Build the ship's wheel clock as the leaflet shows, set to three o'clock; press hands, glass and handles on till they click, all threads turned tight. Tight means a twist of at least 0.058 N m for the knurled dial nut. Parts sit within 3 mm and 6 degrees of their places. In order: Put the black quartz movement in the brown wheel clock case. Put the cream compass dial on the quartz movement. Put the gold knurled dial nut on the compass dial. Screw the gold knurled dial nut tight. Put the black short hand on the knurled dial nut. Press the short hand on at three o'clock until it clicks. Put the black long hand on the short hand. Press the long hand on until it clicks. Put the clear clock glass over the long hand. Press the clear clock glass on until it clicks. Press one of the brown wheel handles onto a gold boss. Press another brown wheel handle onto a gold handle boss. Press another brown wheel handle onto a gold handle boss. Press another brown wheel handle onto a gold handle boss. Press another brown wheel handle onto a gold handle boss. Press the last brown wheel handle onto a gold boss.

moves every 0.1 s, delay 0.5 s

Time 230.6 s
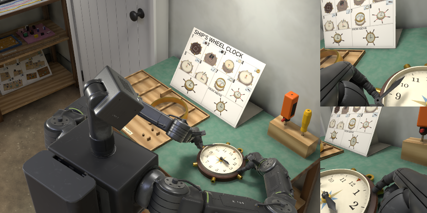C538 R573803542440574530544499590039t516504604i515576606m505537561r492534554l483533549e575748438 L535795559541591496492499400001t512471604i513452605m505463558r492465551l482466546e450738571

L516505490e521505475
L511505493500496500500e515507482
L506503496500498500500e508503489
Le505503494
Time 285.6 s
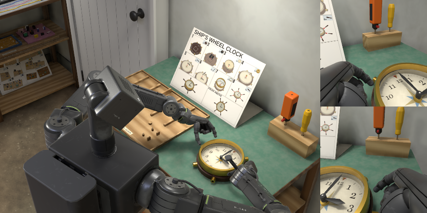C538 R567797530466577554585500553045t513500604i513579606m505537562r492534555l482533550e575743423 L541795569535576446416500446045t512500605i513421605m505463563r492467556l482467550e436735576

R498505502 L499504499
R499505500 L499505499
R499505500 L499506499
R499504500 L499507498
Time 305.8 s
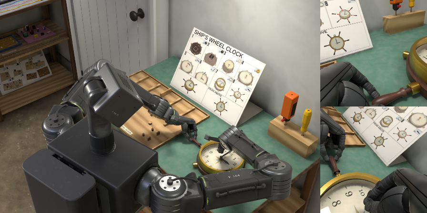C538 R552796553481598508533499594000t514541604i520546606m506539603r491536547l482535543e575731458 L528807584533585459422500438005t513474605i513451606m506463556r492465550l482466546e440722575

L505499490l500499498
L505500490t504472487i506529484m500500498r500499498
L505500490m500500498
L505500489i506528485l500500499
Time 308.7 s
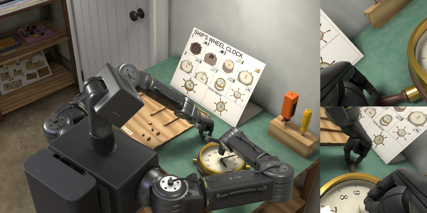C538 R553796550481598507534500594000t514541603i520546605m505537602r491537547l482535543e575731456 L543807585504600493415500447006t510475604i513450606m506462553r491464547l481465543e462718564

Lt506501500i500498500m499501506r500501503l501502503
Lt505500500m499500505r500500502l501501504
Lm500499504r500500502
Lm500500502
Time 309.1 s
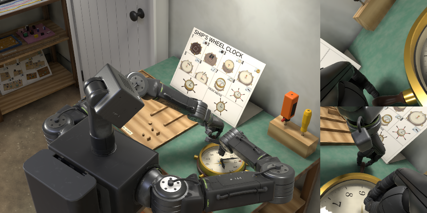C538 R553796550481598507534500594000t514541603i520546605m505537602r491537547l482535543e575731455 L551807585494599510412499452007t510474604i513448605m506462553r491464547l481465543e469724558

Lr500500502l500500501
Lt502498500m500500501r500500502l500500501
L499497499
L499493500t501498500r500500502
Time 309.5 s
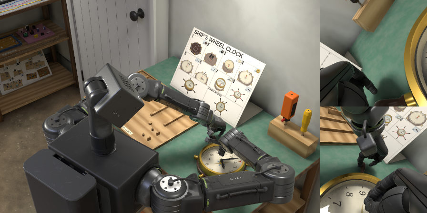C538 R553796549481598507534500594000t514541603i520546605m505537602r491537547l482535543e575731455 L552806585493599512412500453015t513480604i513441605m505464560r492466551l482467547e470724558

L496484501500497500500e493495506
L492474504500494500500t500500501e488489510
L483467508500488499500t499498500i500501500e480486517
L475464513499482498500t498493499i500506499m500500499r500500498l500499499e474484520
L464470516498478496500t498499500i499502501m500499500r499500500l500499500e464490526
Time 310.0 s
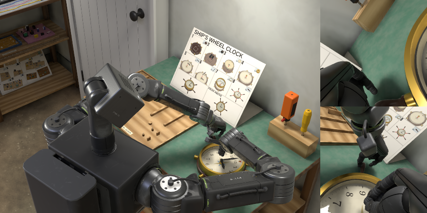C538 R553796549481598507534500594000t514541603i520546605m505537602r491537547l482535543e575731455 L552806585494599512412500453016t514481604i513441605m505464562r492466555l482468550e470724558

L456480518498477493500t499495499i500504499m500500499r500500499e455497529
L450490520498477491500t500503501i500498501m500500501r500500501l500500501e451502529
L447496521498477489500t500502500
L446499521497477489500
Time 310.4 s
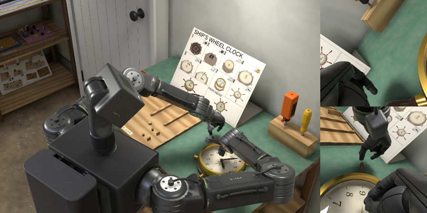C538 R553796549481598507533500594000t514541603i520546605m505537602r491537547l482535543e575731455 L549798587493599512416500446014t514479605i513442605m505464562r492466556l482468550e467721561

L445501520497477489500
L444502520497477489500
L444503520497477489500e452505513
L444503520497477489500e452504510
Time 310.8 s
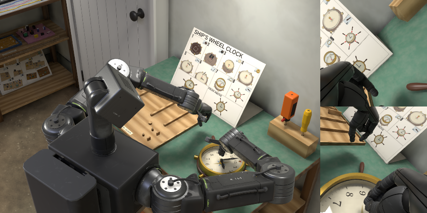C538 R553796549481598507534500594000t514541603i520546605m505537602r491537547l482535543e575731455 L537792592498600509431505427010t513477604i513444605m505464562r492466555l482467550e454718569

L444503520497477489500e454504507
L444503520497477489500
L445503520497478489500
L445502520497478489500
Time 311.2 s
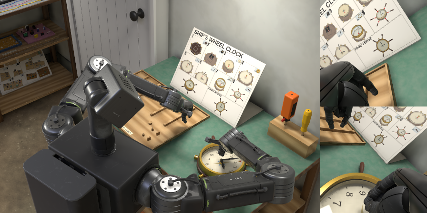C538 R553796549481598507534500594000t514541603i520546605m505537602r491537547l482535543e576731455 L520792598509599507452510413013t513478604i513443606m505464563r492466556l482467550e438719576

L445502519497478489500e453507498
L445503519497477489500e455506496
L445503519497477489500e458506494
L445503519497477489500e457507492
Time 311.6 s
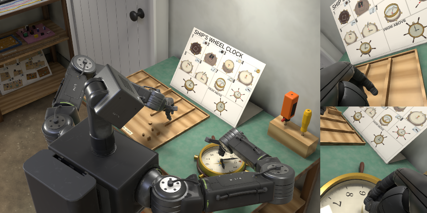C538 R553796549481598507534500594000t514541603i520546605m505537602r491537547l482535543e576731455 L504793604519598507476512403013t513478604i513443606m505464563r492466556l482467550e422720578

L445502519497477489500e459507490
L446502519497477489500e461506489
L446503519497477489500
L447505518498477491500
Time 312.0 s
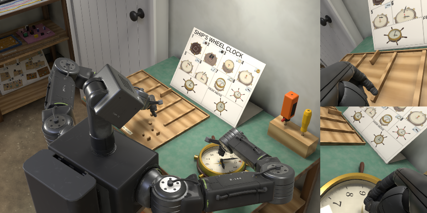C538 R552796549481598507534500594000t514541603i520546605m505537602r491537547l482535543e576731455 L487793611529595510502510400013t513478604i513443606m505464563r492466556l482467550e407723578

L448507518499477493500
L451510517500476495500
L454514516500476497500
L462513513500480499500
